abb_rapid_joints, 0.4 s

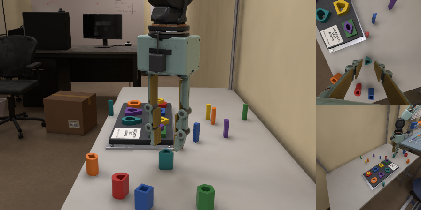R joints 0 24 121 0 34 -30, 640 -4 83, 0 0 -100, 49 -87 0, 49. Torso joints 30. Base. Camera 246 -591 378, 51 81 -29, 85 -53 1
MoveAbsJ [0.5,24.0,121.5,0.3,34.4,-29.8], vmax, fine, tool0;
g_MoveTo 49.2;
Set_torso [30.0];
Set_base [0.0,0.0,0.0];

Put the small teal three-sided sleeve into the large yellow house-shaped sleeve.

MoveAbsJ [0.4,24.8,121.9,0.0,33.3,-29.4], vmax, fine, tool0;
